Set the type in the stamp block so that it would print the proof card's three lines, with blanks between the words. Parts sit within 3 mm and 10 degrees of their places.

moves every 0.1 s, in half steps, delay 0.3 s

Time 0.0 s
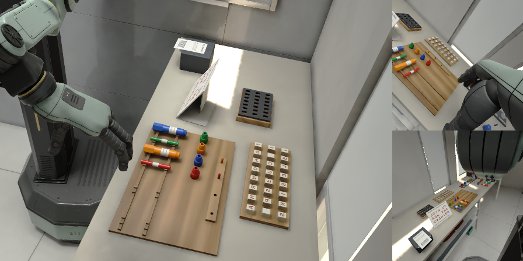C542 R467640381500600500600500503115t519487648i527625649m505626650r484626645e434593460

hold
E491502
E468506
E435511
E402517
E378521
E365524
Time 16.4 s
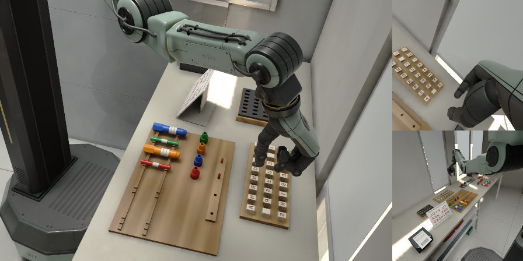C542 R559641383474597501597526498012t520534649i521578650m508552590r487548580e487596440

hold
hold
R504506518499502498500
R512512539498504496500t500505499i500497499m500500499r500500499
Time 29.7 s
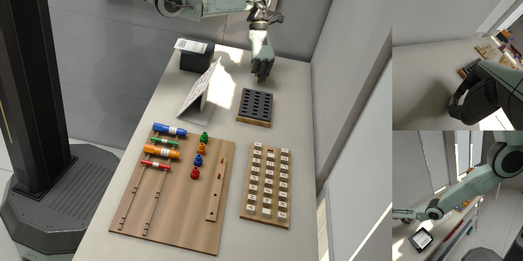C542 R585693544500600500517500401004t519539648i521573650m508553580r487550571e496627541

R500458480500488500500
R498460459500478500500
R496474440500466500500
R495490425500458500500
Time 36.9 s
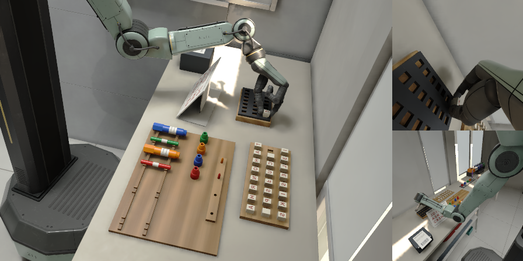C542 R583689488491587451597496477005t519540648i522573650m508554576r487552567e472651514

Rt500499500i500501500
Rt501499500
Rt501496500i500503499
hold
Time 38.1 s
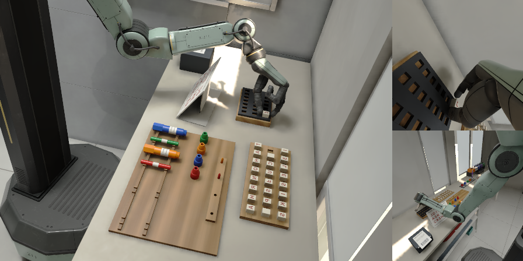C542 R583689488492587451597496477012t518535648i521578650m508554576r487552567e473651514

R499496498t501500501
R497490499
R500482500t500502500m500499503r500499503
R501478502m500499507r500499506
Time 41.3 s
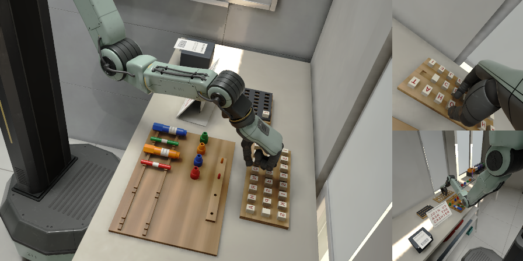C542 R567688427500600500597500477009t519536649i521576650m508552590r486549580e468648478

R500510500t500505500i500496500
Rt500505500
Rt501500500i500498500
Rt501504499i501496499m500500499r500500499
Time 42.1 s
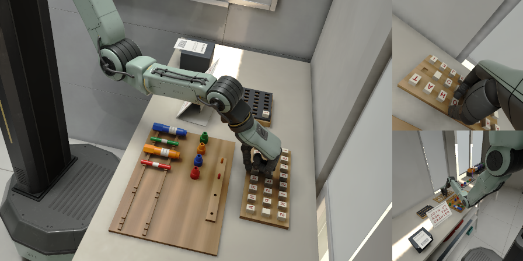C542 R567692427500600500597500476006t520538649i521574650m508552589r486549580e468648479

R500484500i502489497m500500496r500500497
R500466500m500500496r500501497
R502456504
R503454512t501512496i501488496m500500496r500501497
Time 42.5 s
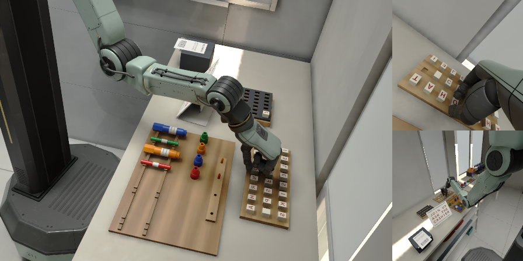C542 R567691427500600500597500476004t520540649i521573650m508553584r486549574e468648478

R511462541
R520474575m500500497r500501497
R525488599500500500500m500501497r500501497
R528496611
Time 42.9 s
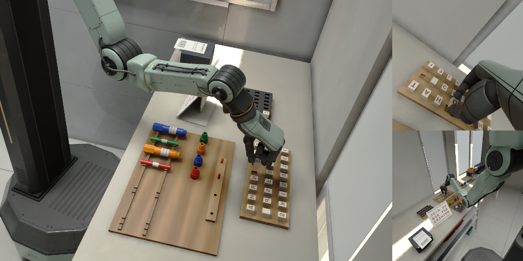C542 R568682429500600500597500476004t519540649i521574650m508553579r486550571e469648479

R530500614502500499500
R529500612501500497500
R527500613
R529500612
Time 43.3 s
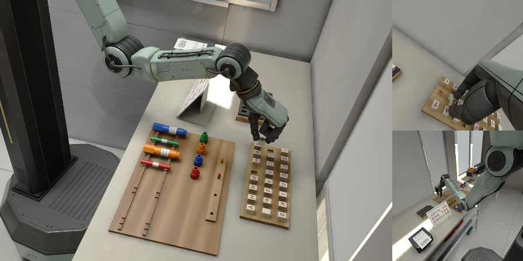C542 R573679448500600500597500476005t519540648i521573650m508554576r486551568e469650487

R527502609
R525502599
R517508574
R510514544
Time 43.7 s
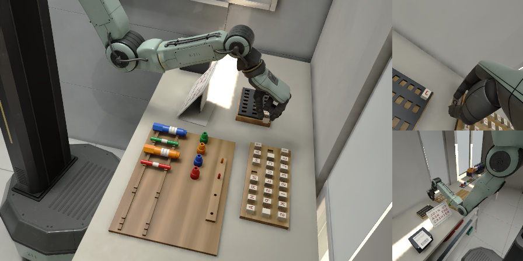C542 R579679473501600500597499476005t519540648i521573650m508554576r486551567e470652498

R505510520502502499500
hold
hold
R499500498
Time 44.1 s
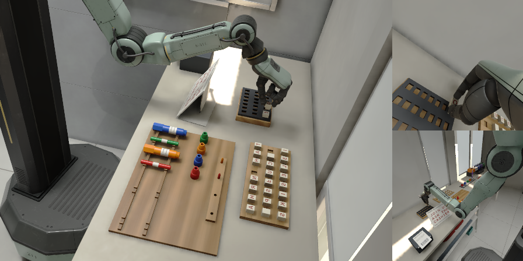C542 R583681490501600500597499476005t519540648i521573650m508554576r486551567e471652504

R499502498
R499512498
R497520499500498500500
R497522499
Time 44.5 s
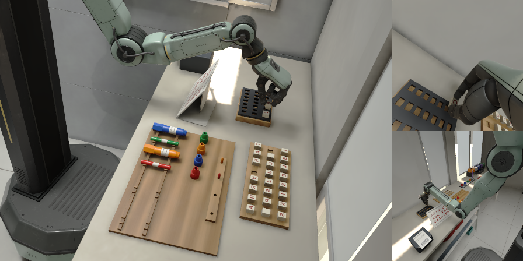C542 R584682491501600500597499475005t519540648i521573650m508554576r486551567e471652504

R500518500
R500514500
R500512500
hold
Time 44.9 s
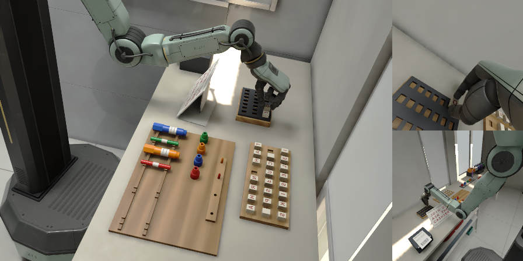C542 R583685490501600500597499476005t519540648i521573650m508554576r486551567e470653504

hold
hold
R500508500
R500512500
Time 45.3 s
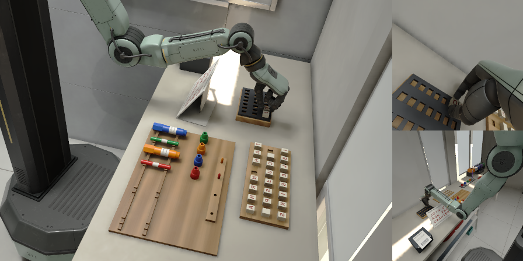C542 R583687490502600500597499476005t519539648i521573650m508554576r486551567e470653504

R502512499
Rt501510498i501492498r500501500
R499506498t500503499i500497499r500501500
R499504498t500499500i500501500r500499500
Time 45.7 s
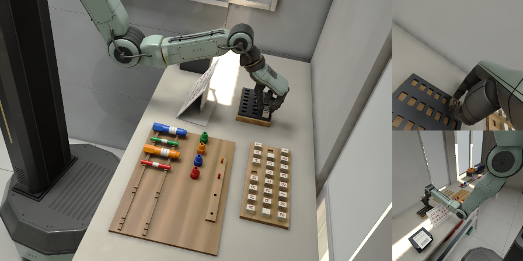C542 R583688491502600500597498476005t519539648i521573650m508554576r486551567e469653504

R500502500r500499500
Ri500501500
R498498501t500499500i500501500
R498492501t500498500i499502500
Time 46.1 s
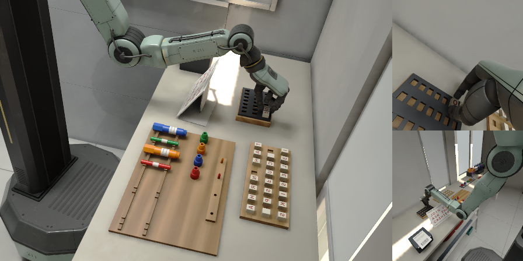C542 R583688490501600500597499476008t519537649i521574650m508554576r486551567e470653504

R499476498
R501460493
R502462462t500499500m500500502r500499504
R501472427i500501500m500499509r500499506
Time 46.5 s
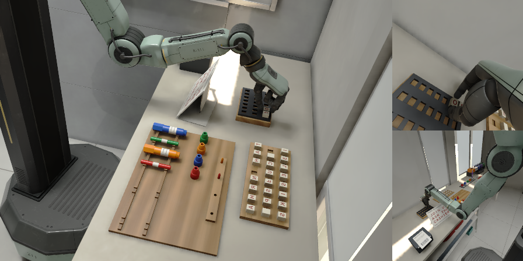C542 R583687491501600500597499476010t519536649i521576650m508554576r486551567e469653504

R501486398m500500507r500499506
R502496386m500500504r500499507
R500498383m500498505r500499506
R500500383498500501500t501501500i500499500m500499507r500499505
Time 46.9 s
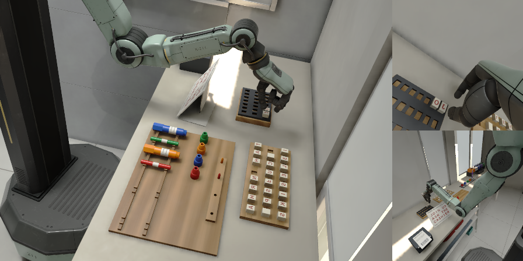C542 R583680479501600500597499476011t519535649i521577650m508553581r486550572e472651501

R500500383t501503500i500498500
R502498382t501507499i501494499m500501500r500500499
R501498380t500501500i499500500m500501501r500500501
R499500381500500500500t500498500i500501500r500500501
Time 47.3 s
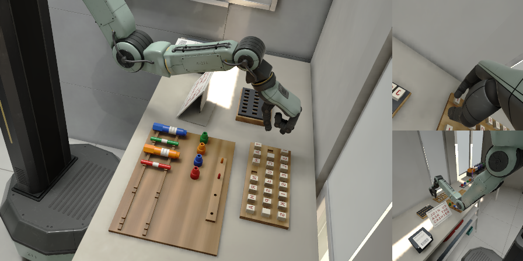C542 R583680450501600500597499476009t519536649i521577650m508552589r486548579e477646486

R500500383r500500501
R502500386
R501510400
R500524420
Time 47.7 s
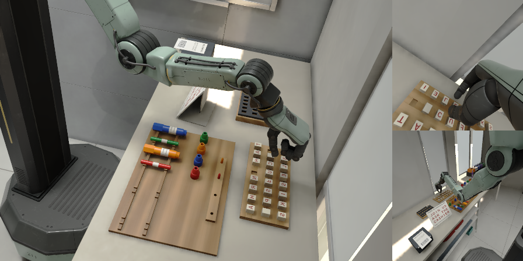C542 R584680427500600501597500476008t520537648i521576650m508553589r486548580e480639476

R501536455
R500538487497500499500
R501526502
hold
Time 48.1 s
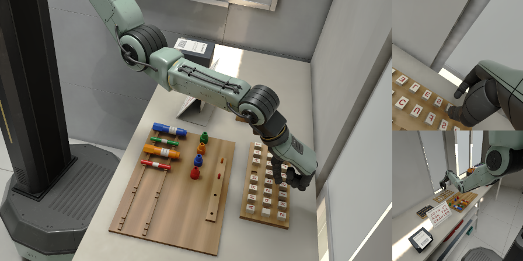C542 R584683406500600501597500476009t520536648i521576650m508553590r486548580e485628462

hold
hold
R498502501
R498504501501500502500
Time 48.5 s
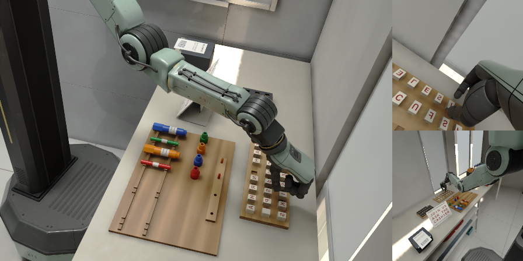C542 R584688406500600500597500476009t520536648i521576650m508553590r486548580e485626461

R498508501
R501512502
R501516502
R500516500t500501500
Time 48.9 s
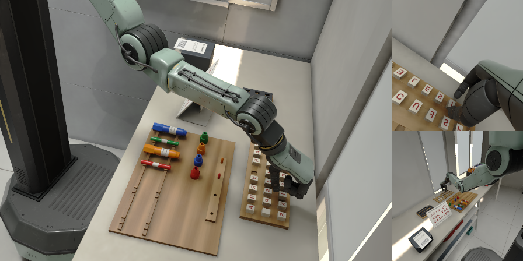C542 R583688406500600500597500476009t520536648i521576650m508553590r486548580e485627461

Rt500505500i500497500
R500504500
Ri500496500
Rt500502499i500498499
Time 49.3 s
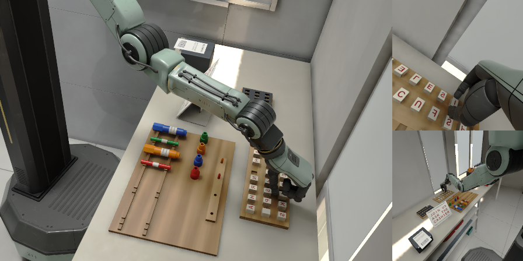C542 R583692406500600500597501476009t520537648i521576650m508553590r486548580e486626461

R500500500t500506498i501493498m500500497r500500497
Rt501511496i502489496m500499496r500500496
hold
Rt501511497i502489497m500500496r500500496
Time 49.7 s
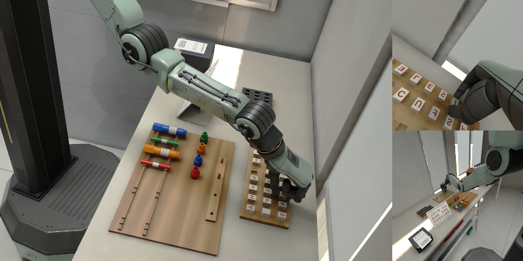C542 R583692406500600500597500476006t520539649i521575650m508553590r486548580e486626461

Rm500500496
R500496500m500500496r500500497
R500484500m500500496r500501497
R500470500
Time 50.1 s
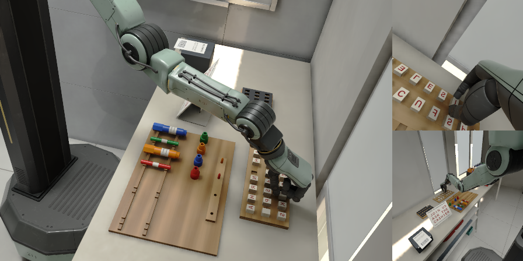C542 R583692406500600500597500476004t520540648i521574649m508552584r486548574e486626461

R499460503m500500496r500501497
R499456512
R499462540500500500500m500501497r500501497
R501474572
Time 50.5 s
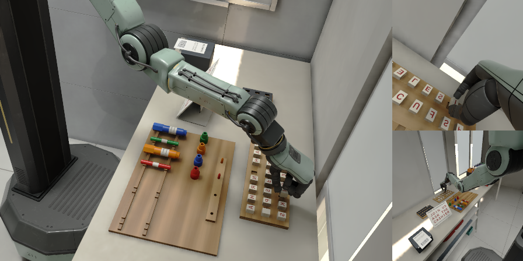C542 R584687406500600500597500476004t520540648i522574650m509552580r486549571e485627462

R502486598
R502496612500500500500t502511497m500501499r500502499
R502502616
R500502617
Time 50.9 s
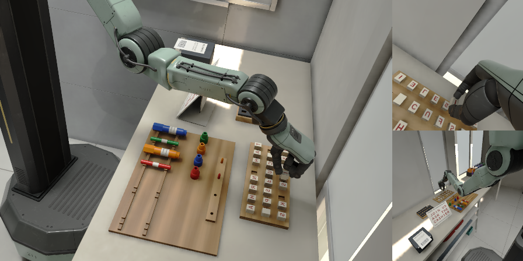C542 R584680417500600500597500476005t519540648i522574650m509553577r486550568e483632467

R500500617
R502502616
R502502616502500499500
R502502616
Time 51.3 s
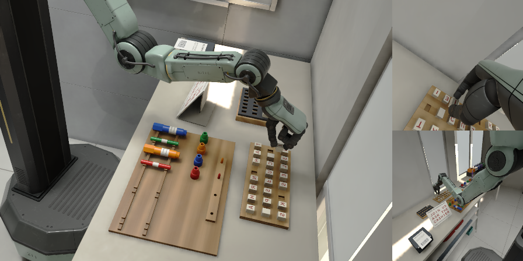C542 R584679446501600499597499476005t520540648i522574650m509554576r486552567e478645485

R502500616
R501500615
R501500610500500500500
R500502599
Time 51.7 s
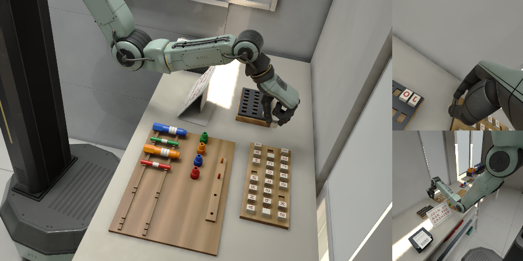C542 R584680469501600499597498476005t520540648i522574650m509554576r486552567e475649494

R501508572
R501514544
R500512520
hold
